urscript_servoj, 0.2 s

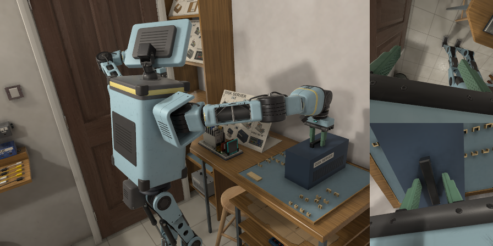R joints 112 56 -115 60 -77 81 8, 528 -530 174, 0 0 -100, 10 100 0, 40. L joints 13 118 11 119 121 -88 31, 312 410 348, 0 0 -100, 0 -100 0, 110. Torso joints 507. Base. Camera -553 -1092 791, 52 76 -39, 80 -60 -12
servoj([1.9620, 0.9715, -1.9997, 1.0525, -1.3440, 1.4129, 0.1349]) # right
rq_move(161) # right
servoj([0.2336, 2.0513, 0.1908, 2.0798, 2.1084, -1.5415, 0.5346]) # left
rq_move(0) # left
set_torso([0.507])
set_base([0.000, 0.000, 0.0000])

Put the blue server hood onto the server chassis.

rq_move(254) # right
set_base([0.000, 0.000, 0.0001])
